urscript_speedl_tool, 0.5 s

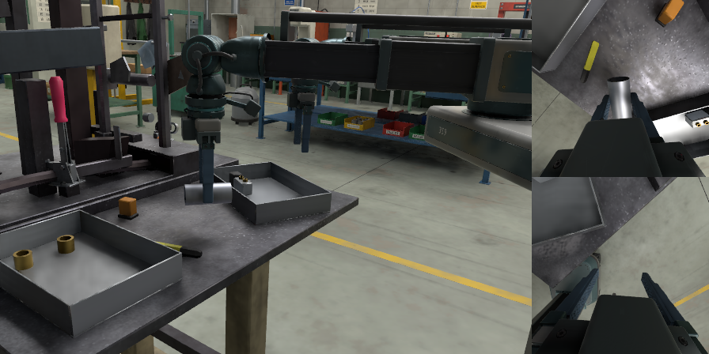R 104 276 1181, 0 100 0, -16 0 99, 80. L -97 276 775, 0 100 0, -25 0 97, 37. Camera 1109, 1 30 95, 100 -4 0

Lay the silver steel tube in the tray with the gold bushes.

speedl(in_tool([0.000, 0.000, 0.000, 0.00, 0.00, 0.00]), a=5) # right
rq_move(0) # right
speedl(in_tool([0.210, -0.112, 0.000, 0.00, 0.00, 0.26]), a=5) # left
rq_move(150) # left
